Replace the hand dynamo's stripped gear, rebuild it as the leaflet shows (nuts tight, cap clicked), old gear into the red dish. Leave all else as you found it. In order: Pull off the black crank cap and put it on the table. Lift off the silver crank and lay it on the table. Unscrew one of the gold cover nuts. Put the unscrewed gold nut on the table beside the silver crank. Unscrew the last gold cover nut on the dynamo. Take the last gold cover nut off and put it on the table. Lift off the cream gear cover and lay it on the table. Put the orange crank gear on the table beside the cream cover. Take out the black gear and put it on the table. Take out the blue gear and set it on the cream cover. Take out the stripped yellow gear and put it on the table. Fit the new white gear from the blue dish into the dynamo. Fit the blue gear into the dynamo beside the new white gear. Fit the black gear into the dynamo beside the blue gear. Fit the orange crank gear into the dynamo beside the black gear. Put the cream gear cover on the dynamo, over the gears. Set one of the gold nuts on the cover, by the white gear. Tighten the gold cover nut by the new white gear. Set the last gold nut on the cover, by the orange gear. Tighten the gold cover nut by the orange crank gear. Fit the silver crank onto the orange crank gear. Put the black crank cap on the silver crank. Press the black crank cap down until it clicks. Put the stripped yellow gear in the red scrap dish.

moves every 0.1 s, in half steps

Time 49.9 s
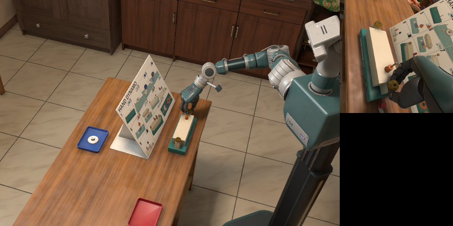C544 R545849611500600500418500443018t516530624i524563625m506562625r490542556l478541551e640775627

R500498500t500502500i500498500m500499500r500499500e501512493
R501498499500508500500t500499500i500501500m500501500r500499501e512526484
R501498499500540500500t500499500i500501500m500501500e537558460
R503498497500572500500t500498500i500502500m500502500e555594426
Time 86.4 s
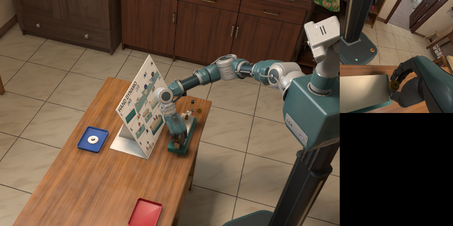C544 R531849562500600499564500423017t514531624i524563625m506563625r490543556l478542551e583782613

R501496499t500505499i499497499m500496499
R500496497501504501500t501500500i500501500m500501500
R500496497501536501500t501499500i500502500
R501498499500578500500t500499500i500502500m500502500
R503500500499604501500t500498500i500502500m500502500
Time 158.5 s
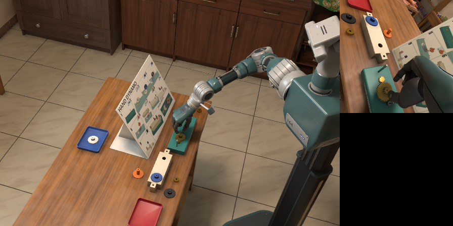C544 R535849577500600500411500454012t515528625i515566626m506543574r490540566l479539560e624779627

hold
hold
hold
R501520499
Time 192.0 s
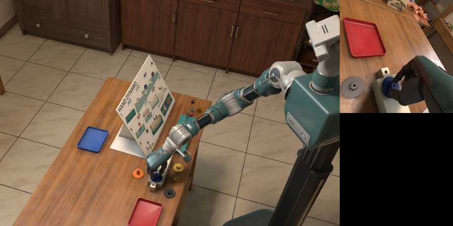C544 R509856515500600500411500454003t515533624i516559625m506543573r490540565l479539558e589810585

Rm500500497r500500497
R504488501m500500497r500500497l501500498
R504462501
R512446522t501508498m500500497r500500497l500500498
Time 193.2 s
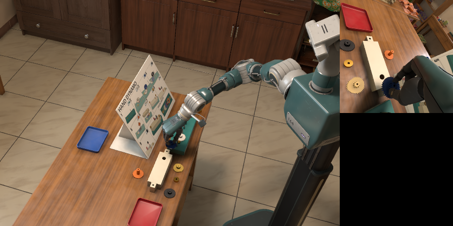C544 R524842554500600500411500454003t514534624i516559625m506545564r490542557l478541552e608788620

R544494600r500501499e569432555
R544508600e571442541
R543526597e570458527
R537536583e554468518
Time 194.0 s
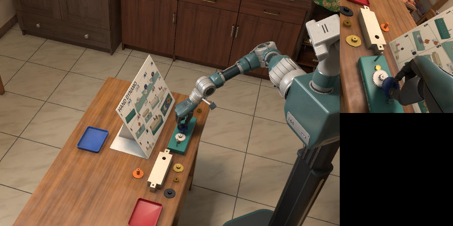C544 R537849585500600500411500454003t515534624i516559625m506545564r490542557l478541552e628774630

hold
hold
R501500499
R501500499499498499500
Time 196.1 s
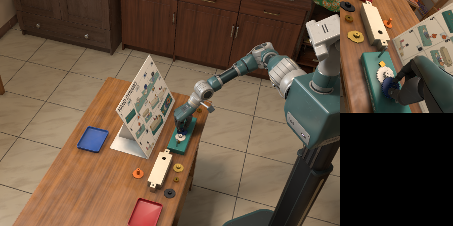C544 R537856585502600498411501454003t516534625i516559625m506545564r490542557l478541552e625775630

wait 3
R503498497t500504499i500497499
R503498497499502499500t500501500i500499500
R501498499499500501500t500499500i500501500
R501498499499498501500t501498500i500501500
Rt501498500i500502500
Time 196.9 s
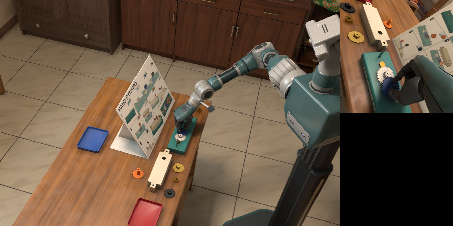C544 R537856585502600497411500454006t516532625i516560626m506545564r490542557l478541552e625775630

R500494497t500497500i499503500
R501474496t500496500i500504500m500500501
R500452489t499497500m500498504r500499504l500500503
R497444459i500502500m500499503l500499503
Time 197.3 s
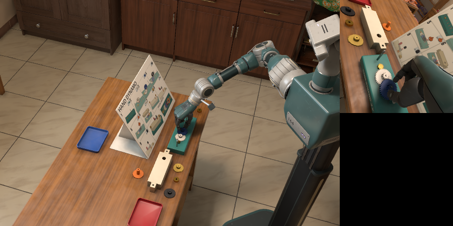C544 R537852584502600497411500454010t516529625i515564626m506545564r490542557l478541552e626773631

R490446425m500498505
R485460404503500500500m500498504r500498504l501498503
R482474396m500498504l501499503
R482494393m500500502r500499503l501499503
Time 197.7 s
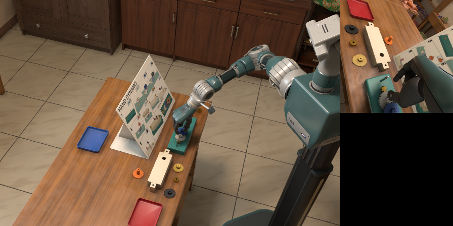C544 R535843569502600498411501454011t515528625i515565626m506542570r490540562l479539556e619779628

R483508395501502501500m500501502r500500502
R485518396r500500502l500500502
R485522393m500501502
R485524393r500501501
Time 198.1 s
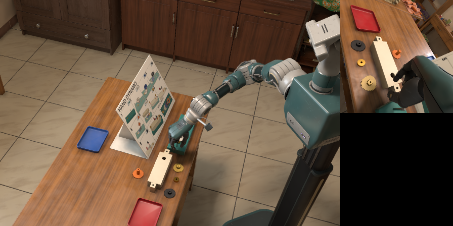C544 R530846544502600499411501454011t515528625i515565626m506542572r490540565l479539559e608794616

R483524395500500503500
R483524395m500501501
R486524394
R485524396
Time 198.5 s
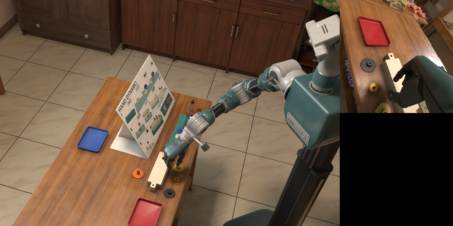C544 R527850525501600499411500454011t515528625i515565626m506543574r490540566l479539559e601808597

R486522400501500501500
R488520416
R492514435
R496508466
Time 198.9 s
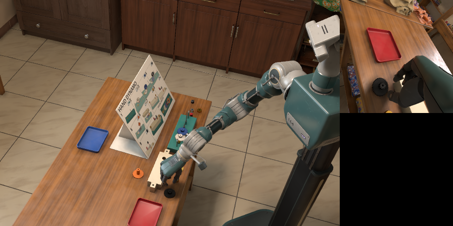C544 R523855505501600500411501454011t515528625i515565626m506543574r490540566l479539559e596814581

hold
R503500500
hold
R504502498
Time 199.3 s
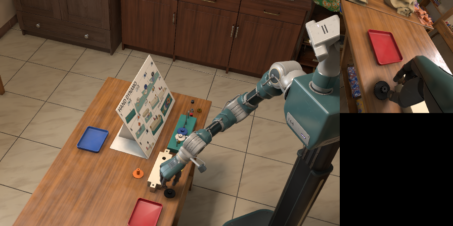C544 R523855503501600500411500454011t515528625i515565626m506543574r490540566l479539559e595815579

R504516498
R506532500
R507540498
R506540500
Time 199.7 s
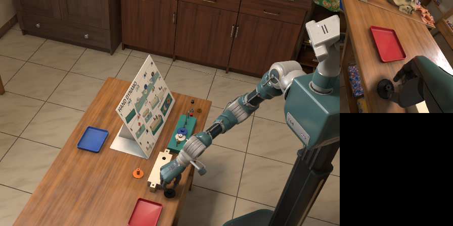C544 R523861503501600499411500454011t515528625i515565626m506543574r490540566l479539559e597816579

R504534498
R503524500
R503512500
hold
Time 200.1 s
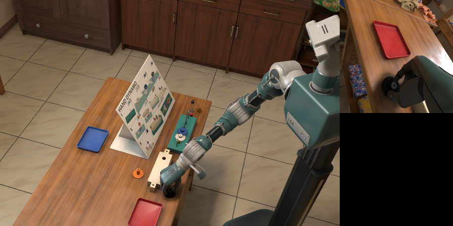C544 R524866502500600499411500454012t515528625i515565625m506543574r490540566l479539559e598816578

R503504500501500501500
hold
Rt499501499i499501500
hold
R503502500
R503500500t500502500
hold
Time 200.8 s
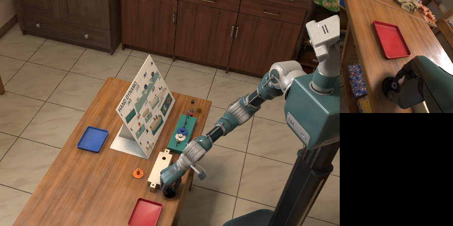C544 R524866502500600500411500454012t515528624i515565625m506543574r490540566l479539559e598816578

hold
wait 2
Ri500495500
hold
Rt501500500i501494500
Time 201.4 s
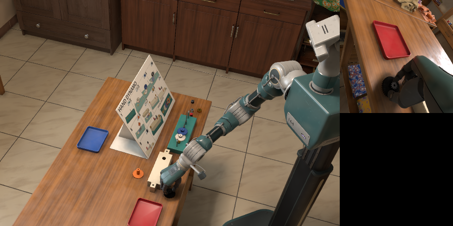C544 R524866502500600500411500454010t515528624i515562626m506543574r490540566l479539559e598816578

Ri501494500
Ri501494500
Rt500504499i500497499
Rt500508498i501494497m500500498r500500498l500500498
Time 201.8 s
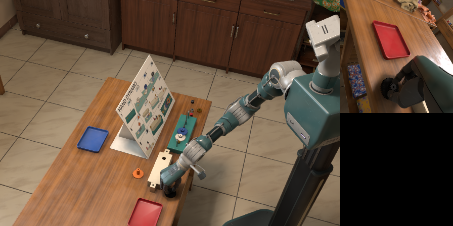C544 R523866502500600500411499454007t515529624i516557626m506543574r490540566l479539559e598816578

Rt500508498m500500497r500500497l501500497
Rt500508499i501494498m500500497
Rm500500497r500500497l501501497
Rt501506499m500500497r500500497
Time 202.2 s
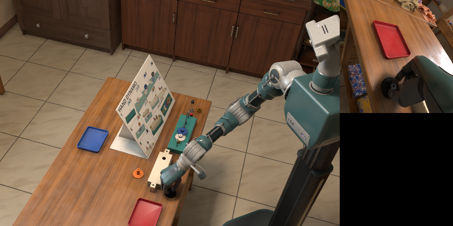C544 R524866503500600500411500454004t515532624i516557625m507544570r490540562l479540556e598816578

Ri501493498m500500497l500500498
R503484500m500500497r500500497l500500498
R503460500
R505444524t501505498i501495498m500500497r500501498l500501498
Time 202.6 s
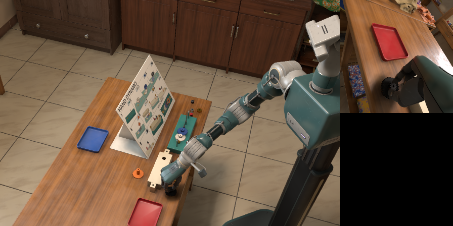C544 R524861503500600500411500454004t515531624i516557625m507544567r490540559l479540553e598816579

R512446563t500503499i500498499l500501499
R519454594m500500499r499501500l500501501
R521458604i500497499m500500501r499501501
R520462605t501504499i501495499
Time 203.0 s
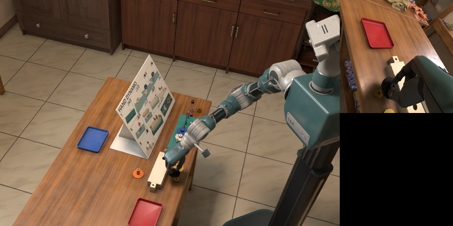C544 R527852523499600500411499454005t515531624i516557625m507544566r490541559l478541554e601810595

R520464605t501505499
R521464604t501506499i501494498m500500499r500500499l500500499
R521462604t500504499i500496499
R521464604500498500500i500497499m500500501r501500500l501499500
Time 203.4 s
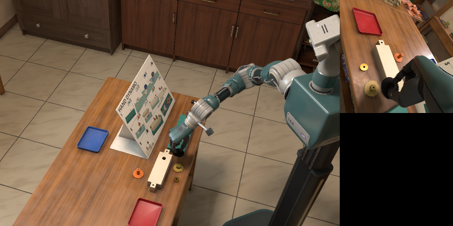C544 R531845542500600500411500454004t515531624i516557625m507544566r490542559l478541553e608795615

R521468607r500500501l501499501
R521472607i501496499e548406566
R521476607t501505499i501495498e556420549
R521480607t501506499i501494498e564436534
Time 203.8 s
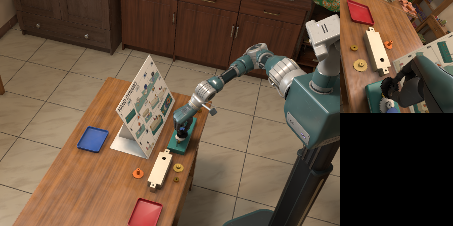C544 R535839568499600499411499454004t515531624i516557625m507544567r490541560l479540554e618776629

R518482610i501493498m500500499r500501499l500501499e576470515
R518494607t501508498m500501498r500501498e582510494
R518516598l500501498e576540477
R516538572i501493498m500501498r500501498e554558465
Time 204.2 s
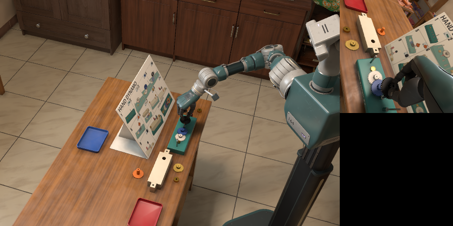C544 R539840590499600499411499454004t515532624i516557625m507545565r490542558l478541552e634776629

R507554534t501506499m500500499r500500499e524554468
R502550504t501504499i501496498
R498526496m500499502r500499502l501499502
R500506497i500497499
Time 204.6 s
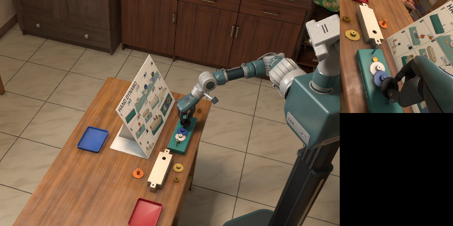C544 R540847592499600500411499454005t516531624i517557625m507544566r490542558l479541553e638783624

Rm500499502
hold
R499500499501500499500
R496504502504500498500
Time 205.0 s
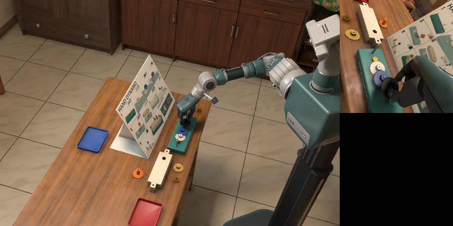C544 R539848592500600500411500454004t516532624i516558625m507544567r490542559l479540554e637783624

R496506502504500498500
R499508499
R500510497
R501512499
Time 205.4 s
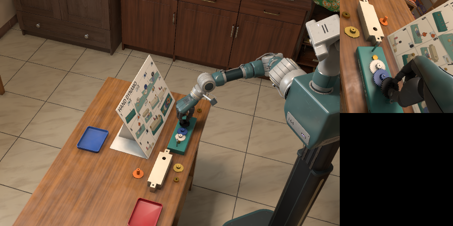C544 R539850592501600502411501454004t516532624i516558625m507544567r490542559l479540554e636784624

R501512499
R501510499
R500510497
R500510497
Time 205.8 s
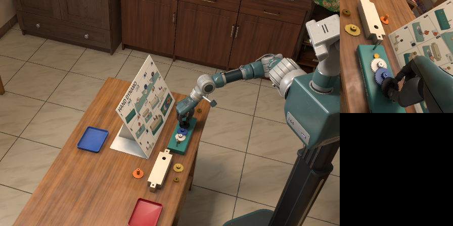C544 R539852592501600502411501454004t516532624i516558625m507544567r490542559l479540554e636785624

R501510499
R501512499
R501510499
hold
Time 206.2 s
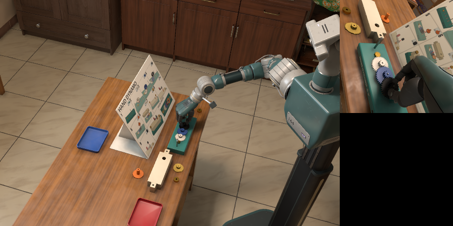C544 R539854592500600502411501454004t516532624i516557625m507544567r490542559l479540554e636785623

hold
Rt500503499m500500501r500500501l500500501
R501500499500502500500t500501500i500499500
Rt500499500i500501500m500500499r500500499l500500499
R501500499500498500500t500499500i500502500m500500499r500500499l500500499
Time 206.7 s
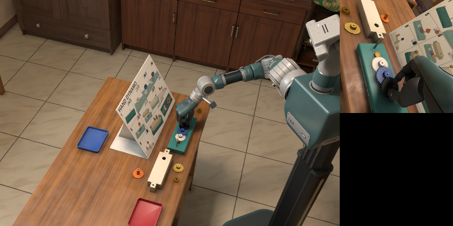C544 R539854592500600501411501455005t516531624i516558626m507544567r490542560l479540554e636786623

Rt500498500i500502500
R500494497501500499500t500497500i499503500
R498474496t500494500i499508500m500500501r500500501l500500501
R497454492500500500500t500496500i499508500m500499503r500499503l500500503
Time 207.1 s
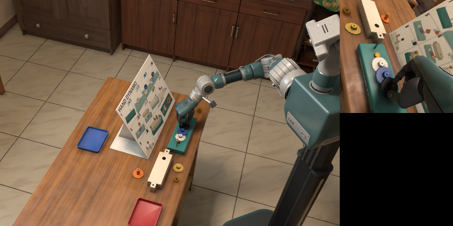C544 R539852592501600502411502454010t515527624i515562625m507544567r490542559l478540554e636785624

R488450478499500501500t500499500i500505500m500498504r500498503
R477458465496500502500m499499504r500498503l500500503
R479474473r500499503
Rm500500502l500500502
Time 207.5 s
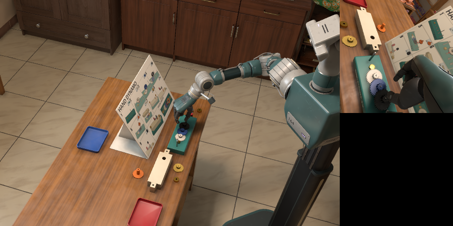C544 R535844588500600500411500454013t515526624i515567625m506542571r490539563l478540557e632784625

Rm500501502
Rr500501502l501499502
hold
Rt499496501i500506501m500500505
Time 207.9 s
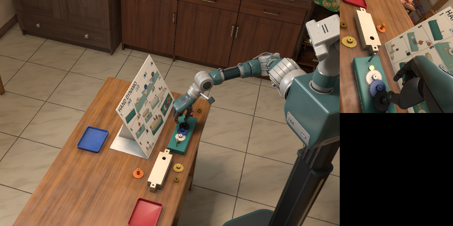C544 R535844588500600500411500454014t515526624i515567625m506543573r490540566l479539559e632784625

Rt499485502i501518502m499502520
Rt500472501i504529501m498523543
Rt500467498i507531498m498552546
Rt501476497i506521497m501555529
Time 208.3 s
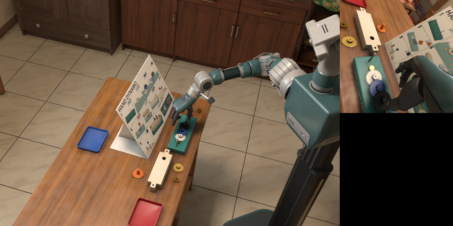C544 R535844588500600500411500454064t515501626i519596627m504564617r490540566l479539560e632784625

Rt500487497i505510497m502541508
Ri502503499m502520500
hold
Rm500503500
